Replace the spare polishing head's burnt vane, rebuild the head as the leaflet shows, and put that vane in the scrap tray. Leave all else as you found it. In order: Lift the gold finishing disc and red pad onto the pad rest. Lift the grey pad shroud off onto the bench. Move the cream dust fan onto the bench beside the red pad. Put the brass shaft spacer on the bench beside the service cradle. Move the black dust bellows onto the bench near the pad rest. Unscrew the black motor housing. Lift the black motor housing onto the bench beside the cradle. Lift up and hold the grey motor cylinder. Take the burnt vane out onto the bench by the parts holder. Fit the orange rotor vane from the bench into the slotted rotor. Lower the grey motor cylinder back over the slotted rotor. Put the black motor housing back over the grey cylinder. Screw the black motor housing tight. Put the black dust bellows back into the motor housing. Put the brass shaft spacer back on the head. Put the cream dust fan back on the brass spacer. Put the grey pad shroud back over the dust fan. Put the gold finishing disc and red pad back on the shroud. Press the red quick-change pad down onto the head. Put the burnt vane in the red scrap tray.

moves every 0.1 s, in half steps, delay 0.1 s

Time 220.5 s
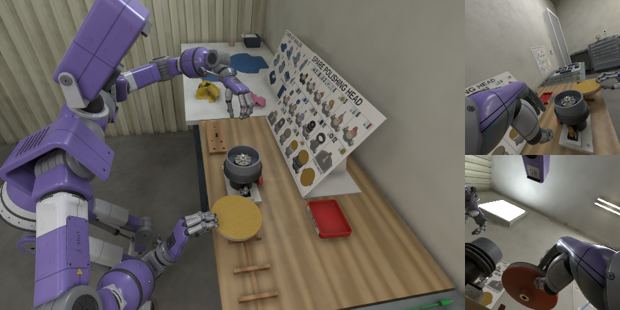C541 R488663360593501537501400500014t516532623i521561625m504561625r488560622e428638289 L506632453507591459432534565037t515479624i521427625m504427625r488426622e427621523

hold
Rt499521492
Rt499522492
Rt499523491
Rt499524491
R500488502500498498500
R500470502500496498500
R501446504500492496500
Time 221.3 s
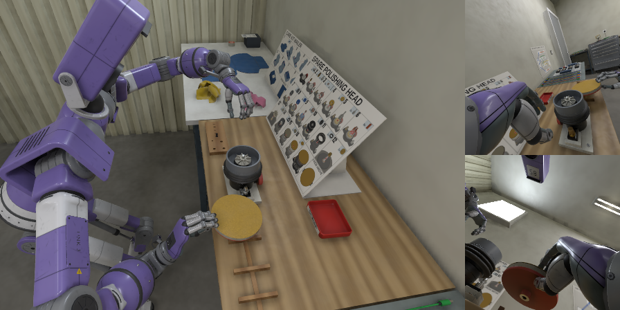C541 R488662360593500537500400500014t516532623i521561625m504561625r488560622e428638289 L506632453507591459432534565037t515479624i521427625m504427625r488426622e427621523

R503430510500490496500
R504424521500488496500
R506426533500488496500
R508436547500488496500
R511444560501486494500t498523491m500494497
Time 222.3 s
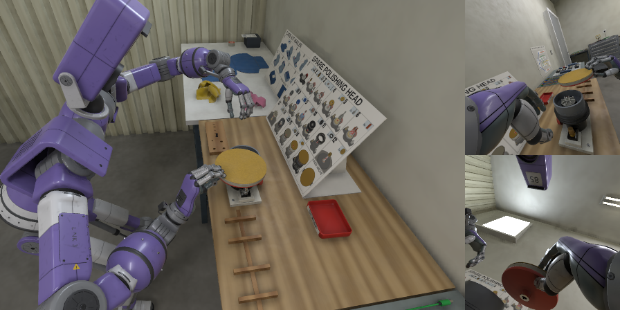C541 R492636383584496554495400500014t516532623i521561625m504561624r488560622e433635290 L506632453507591459432534565037t515479624i521427625m504427625r488426622e427621523

R514512580500488496500
R514514570500490496500
R510514554500492498500
R506510533498494498500
R502506514
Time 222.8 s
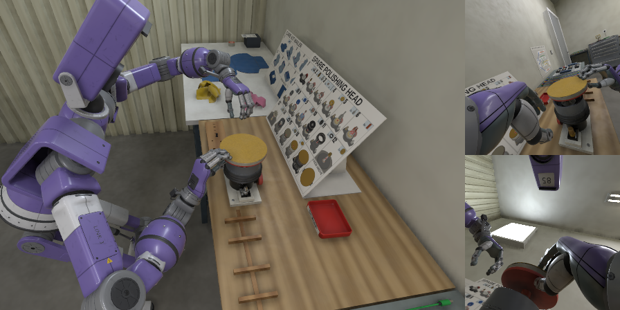C541 R496638402578493562492400499014t515532623i522561625m504561624r488560622e444647301 L507632453507591459432534565037t515479624i521427625m504427625r488426622e427621523

R500504502
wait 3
R500500500
hold
hold
R502504500504500499500
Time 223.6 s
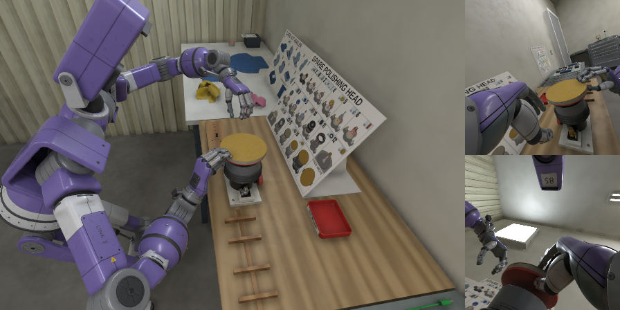C541 R496639403577493563491400500014t515532623i522561625m504561624r488560622e445648302 L506632453507591459432534565037t515479624i521427625m504427625r488426622e427621523

R502510500506500497500
R502514502
R502512502
R500512500
R500510498
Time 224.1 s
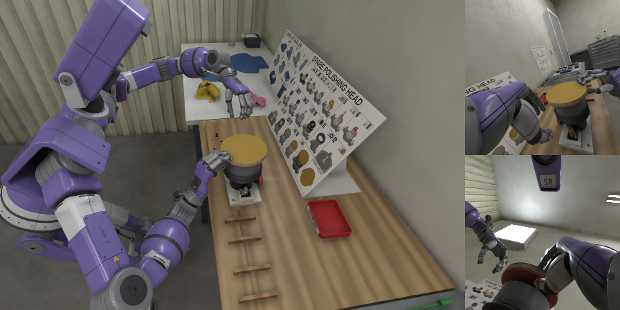C541 R496642404577491563490401497014t515532623i522561625m504561624r488560622e446650304 L506632453507591459432534565037t515479624i521427625m504427625r488426622e427621523

R500508500
hold
hold
hold
Rt499513497i499493498m500497499r500497499
Rt500501500i500499500m500499500r500499500
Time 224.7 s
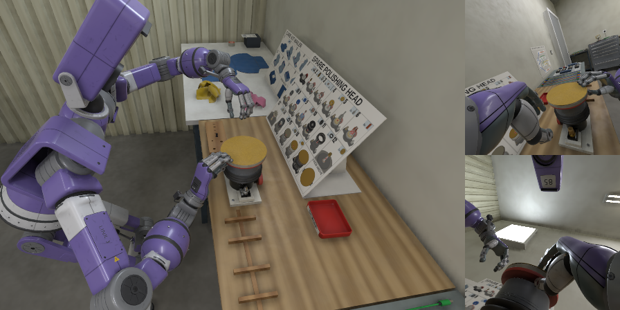C541 R496643404577491563490401497014t515532624i522560625m504561624r488560622e446651304 L506632453507591459432534565037t515479624i521427625m504427625r488426622e427621523

R500500500500500500500t500499500i500501500m500501500r500501500
Rt500499500i500501500m500502500r500502500
Rt500499500i500502500m500503500r500503500
Rt500498500i500503500m500503500r500503500
Rt500491500i500510500m500509500r500511500
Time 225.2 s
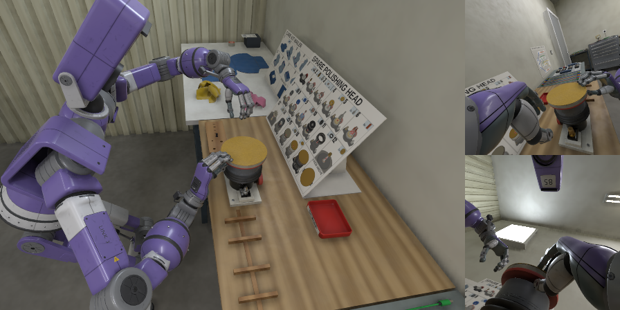C541 R496643403577491563490401497019t515529624i521563625m504563625r488562622e446651304 L506632453507591459432534565037t515479624i521427625m504427625r488426622e427621523

Rt499487500i500510500m500510500r500511500
Rt499487500i500508500r500509500
Rt499489500
Rt500492500
hold
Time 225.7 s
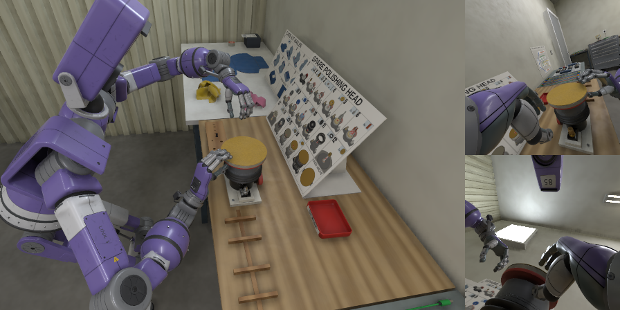C541 R496643403577491563490401497042t515517624i522574625m504574625r488574622e446651304 L506632453507591459432534565037t515479624i521427625m504427625r488426622e427621523

R493500493
R476500479t500498501i499500500
R480494465497502506500t500503501
R509486459492508515500t500506501
R542480457485512522500
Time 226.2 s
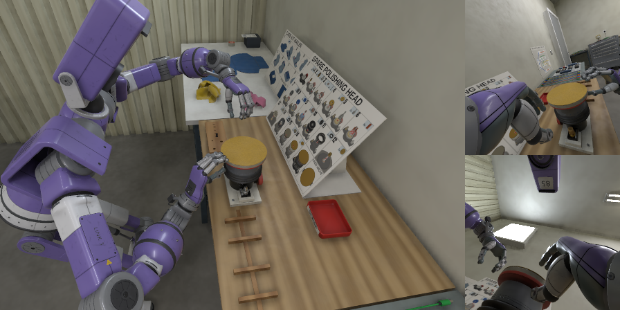C541 R493643399578493563492400498045t515514624i521574625m504574625r488575622e442648300 L506632453507591459432534565037t515479624i521427625m504427625r488426622e427621523

R562476453482516528500
R568474452480516530500
R570472452480518530500
R570472452480518530500
R570472452480518532500
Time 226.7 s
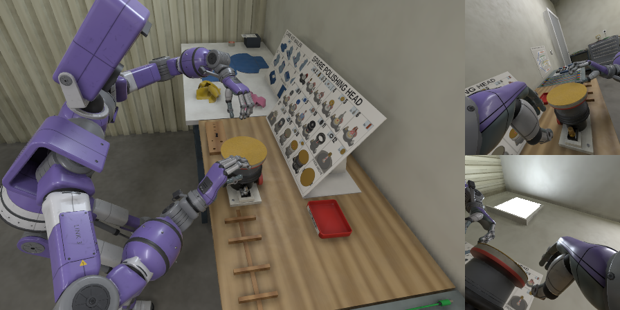C541 R510638386584524550519403514040t515519625i521574625m504574625r488575622e437634292 L506632453507591459432534565037t515479624i521427625m504427625r488426622e427621523

R568474454480516532500
R568476456480518530500
R557482463480514530500
R541488475478506530500
R526494485478498530500
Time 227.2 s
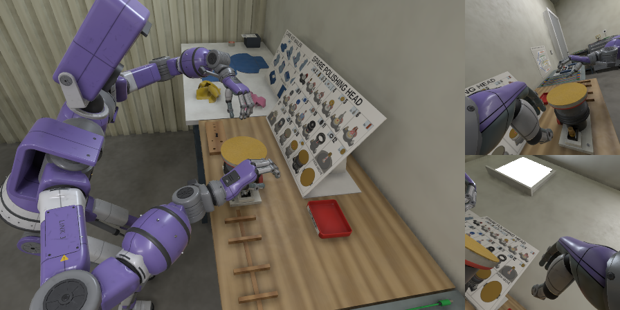C541 R526633375578554532547416526040t515519625i521574625m504574625r488575622e436624289 L506632453507591459432534565037t515479624i521427625m504427625r488426622e427621523

R515502494478490528500
R508506497478484530500
R502508502478482530500e514468504
R495508509478482528500e519468508
R490506515478484528500e523480511
